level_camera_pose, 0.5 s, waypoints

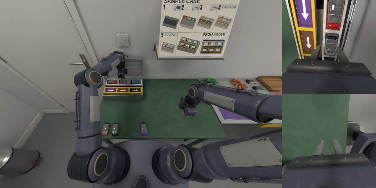R 262 549 271, 0 100 0, 0 0 -100, 30. L -156 582 608, 0 100 0, 0 0 100, 54. Base. Head 0 52. Camera 705, 0 79 61, 100 0 0
R565637318500600500500500400030 L461645402500600500500500600054 B500500500 E500500

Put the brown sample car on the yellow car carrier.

L452642354500600499554501584057
